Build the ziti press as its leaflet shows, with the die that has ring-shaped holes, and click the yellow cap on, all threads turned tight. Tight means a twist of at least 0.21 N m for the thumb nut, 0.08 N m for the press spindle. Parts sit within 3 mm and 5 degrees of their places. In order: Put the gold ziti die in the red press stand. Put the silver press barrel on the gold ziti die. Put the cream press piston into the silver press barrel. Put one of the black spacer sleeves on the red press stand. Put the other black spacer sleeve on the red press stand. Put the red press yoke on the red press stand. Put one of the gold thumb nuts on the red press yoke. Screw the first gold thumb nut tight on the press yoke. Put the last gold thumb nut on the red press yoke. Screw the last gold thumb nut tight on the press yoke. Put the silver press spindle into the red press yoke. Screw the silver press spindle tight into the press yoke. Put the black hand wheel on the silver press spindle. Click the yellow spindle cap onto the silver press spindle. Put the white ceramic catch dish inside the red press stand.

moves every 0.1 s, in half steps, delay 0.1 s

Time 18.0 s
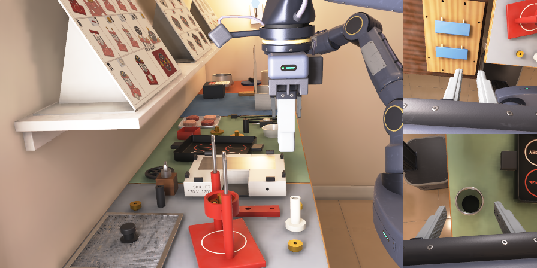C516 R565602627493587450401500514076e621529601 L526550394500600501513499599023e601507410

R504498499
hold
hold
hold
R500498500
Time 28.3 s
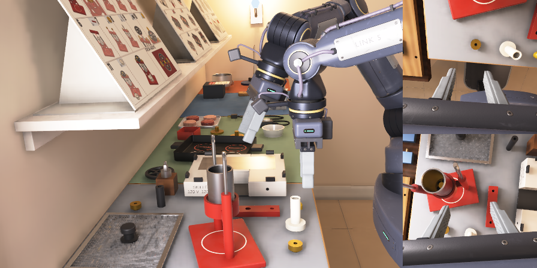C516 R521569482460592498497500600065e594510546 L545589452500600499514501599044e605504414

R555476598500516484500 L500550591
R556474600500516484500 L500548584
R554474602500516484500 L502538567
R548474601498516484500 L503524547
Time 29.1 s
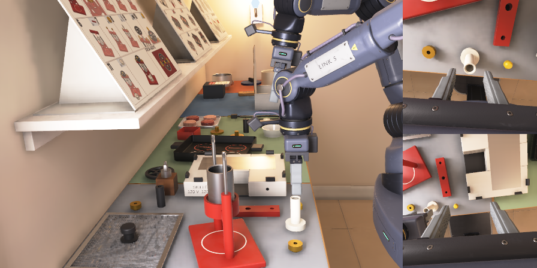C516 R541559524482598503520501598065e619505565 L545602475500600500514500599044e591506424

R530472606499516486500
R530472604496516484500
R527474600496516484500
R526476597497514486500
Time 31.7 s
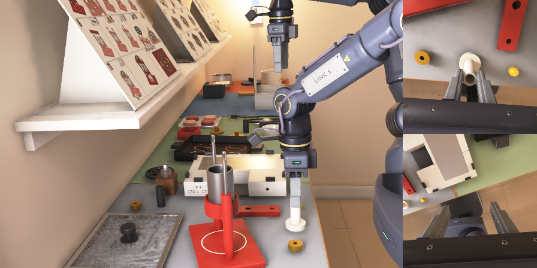C516 R551549562500600500538500592065e628505568 L544611475500600500514500599021e586508426

L502494500
L498474499500498500500
L491448496
L475426490500494502500
L459412483500490500500
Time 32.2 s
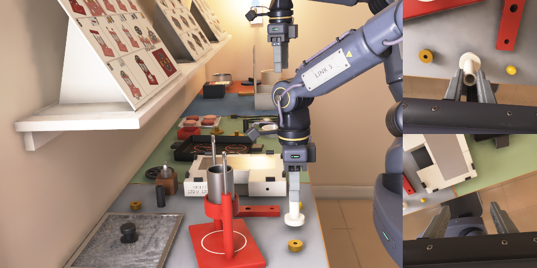C516 R551549562500600500538500592065e628505568 L543603474500600500512500599021e590507424

L450406480500490500500
L448406480500490500500
L448406480500488500500
L448408480500488500500
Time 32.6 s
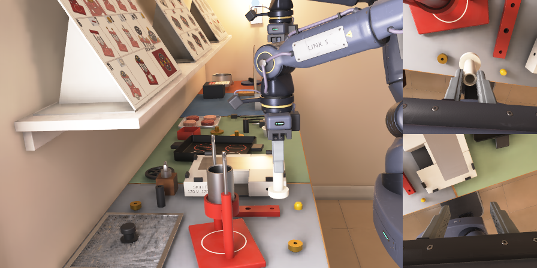C516 R551549562500600500538500592065e628505568 L532584471500600500505500600021e591506423

L448406480498490500500
L447410478498490500500
L440422474500488500500
L433442469500486500500
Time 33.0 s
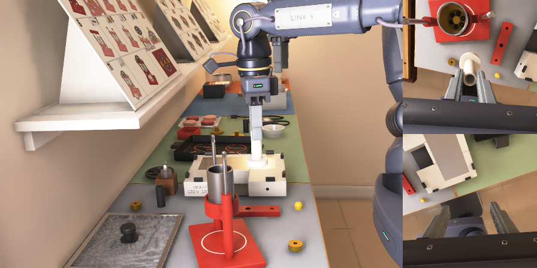C516 R551549562500600500538500592065e628505568 L520564466500600500497500600021e586508426

L427474463498484500500
L429502462499484502500
L449524469500488502500
L475530483
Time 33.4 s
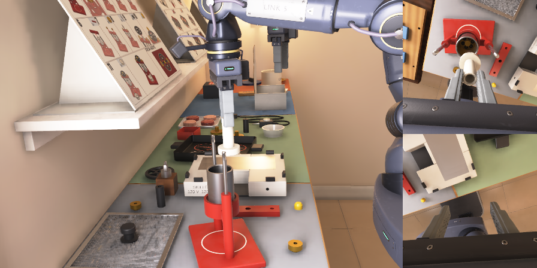C516 R551549562500600500538500592065e628505568 L505560459500600500486500599021e576513429

L492520494
hold
hold
hold
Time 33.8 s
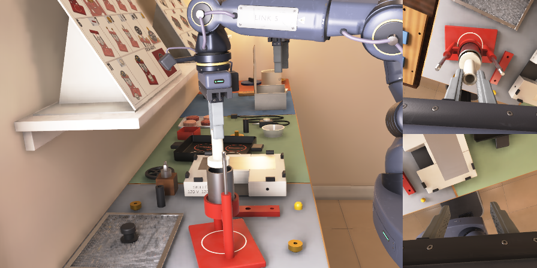C516 R551549562500600500538500592065e628505568 L503564458500600500485500599021e575513429

hold
hold
L504498501
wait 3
L502500500
L502504500
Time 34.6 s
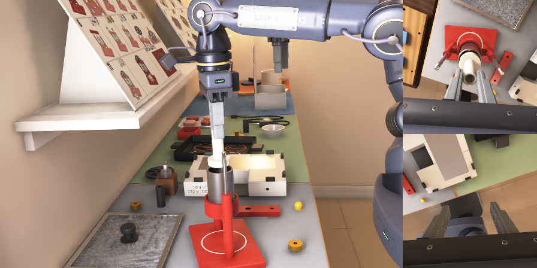C516 R551549562500600500538500592065e628505568 L503564458500600500485500599021e576513429

L504508499
L504510499
L504510499
L502508500
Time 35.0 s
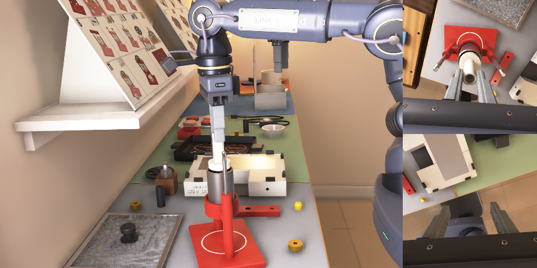C516 R551549562500600500538500592065e628505568 L503566458500600500485500599021e576513428

L502508500
L502510500
hold
L502502500
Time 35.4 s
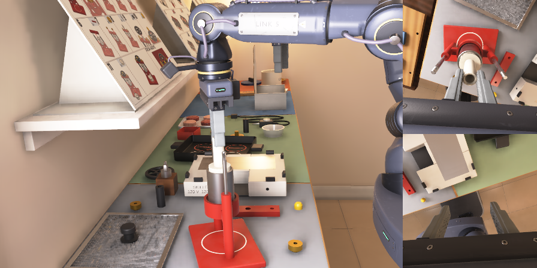C516 R551549562500600500538500592065e628505568 L503568458500600500485500599021e576513428

hold
hold
hold
L502516500
L502534500
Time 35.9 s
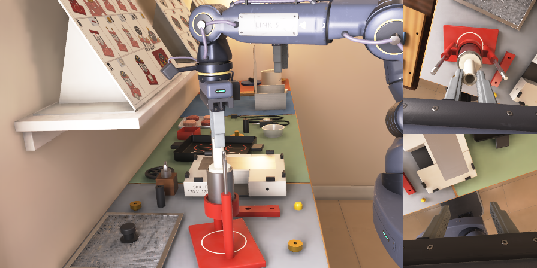C516 R551549562500600500538500592065e628505568 L503569458500600500485500599021e576513428

L504546499
L504546499
L502538500
L502524500
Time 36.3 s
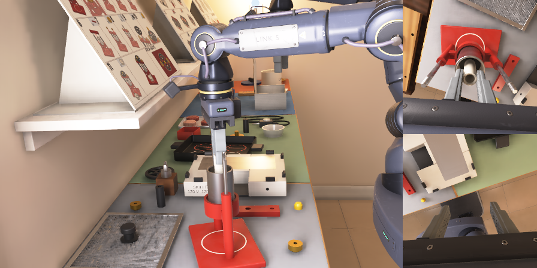C516 R551549562500600500538500592065e628505568 L503579458500600500485500599021e575513427

hold
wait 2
L502500500500500500523
hold
hold
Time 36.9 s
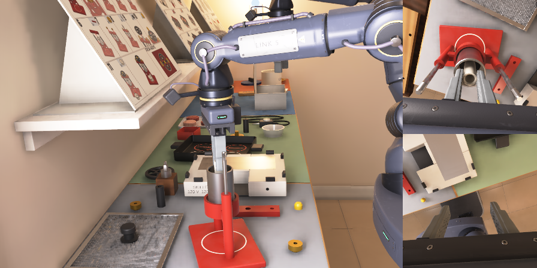C516 R551549562500600500538500592065e628505568 L503580458500600500485500599021e575514427

hold
hold
hold
L504486499
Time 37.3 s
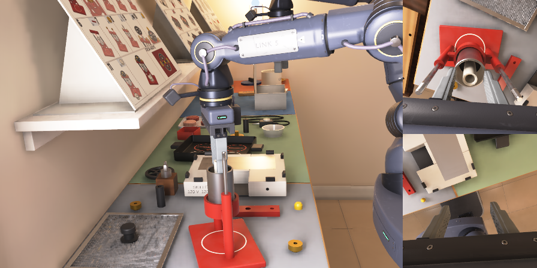C516 R551549562500600500538500592065e628505568 L503580458500600500485500599044e575514427

L504464499
L514456505
L530462513
L543476524499500504500
